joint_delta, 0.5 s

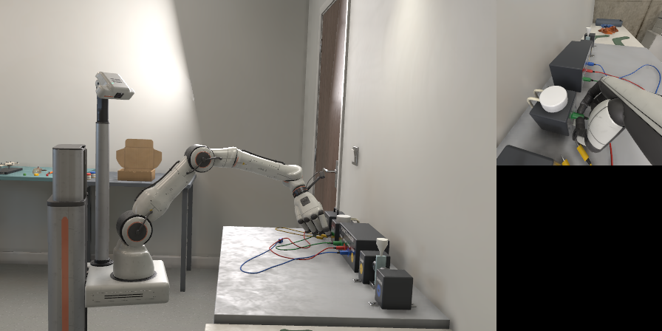R joints -9 37 69 -70 84 118, 815 -56 32, 52 -9 -85, -28 -96 -7, 0, tips 20 52 154, 26 80 157, 9 64 89, -14 61 79, -32 60 72. Torso joints 299. Base. Camera 13 -1872 507, 24 96 -11, 97 -24 3

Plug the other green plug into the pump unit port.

R500502500500498501512t503490501i499511500m500499508r500499502l500499502 B500500500
